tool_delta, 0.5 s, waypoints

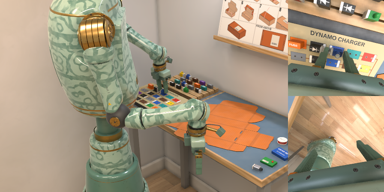R 137 869 1244, 0 100 0, -2 0 -100, 110. L 41 901 1962, 8 100 5, 59 0 -80, 41. Base. Camera 927, -3 43 90, 100 7 0

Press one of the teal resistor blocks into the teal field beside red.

R500500500 L564476480500500500500 B500500500
